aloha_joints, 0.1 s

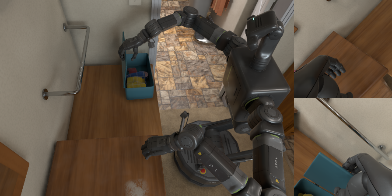R joints 107 47 -87 95 64 -64 46, 635 -205 280, 18 2 -98, 98 13 18, 36, tips 15 22 124, 21 72 125, 4 72 126, -12 73 121, -28 74 109. L joints 101 75 -79 119 74 -72 39, 482 313 238, 0 0 -100, -99 12 0, 50, tips 15 -14 124, 21 -79 125, 4 -80 125, -13 -80 121, -27 -81 110. Torso joints 197. Base. Camera 544 628 1021, -2 -60 -80, -100 -1 3
[1.754, 1.314, -1.380, 2.080, 1.296, -1.250, 0.684, 0.52, 0.015, -0.014, 0.124, 0.021, -0.079, 0.125, 0.004, -0.080, 0.125, -0.013, -0.080, 0.121, -0.027, -0.081, 0.110, 1.868, 0.819, -1.511, 1.651, 1.126, -1.115, 0.803, 0.37, 0.015, 0.022, 0.124, 0.021, 0.072, 0.125, 0.004, 0.072, 0.126, -0.012, 0.073, 0.121, -0.028, 0.074, 0.109, 0.197, 0.000, 0.000, 0.000]

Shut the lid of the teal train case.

[1.754, 1.313, -1.380, 2.081, 1.296, -1.250, 0.684, 0.52, 0.015, -0.014, 0.124, 0.021, -0.079, 0.125, 0.004, -0.080, 0.125, -0.013, -0.080, 0.122, -0.027, -0.082, 0.110, 1.864, 0.840, -1.508, 1.685, 1.114, -1.114, 0.821, 0.36, 0.015, 0.022, 0.125, 0.021, 0.071, 0.126, 0.004, 0.070, 0.125, -0.012, 0.073, 0.121, -0.028, 0.074, 0.109, 0.197, 0.000, 0.000, 0.000]
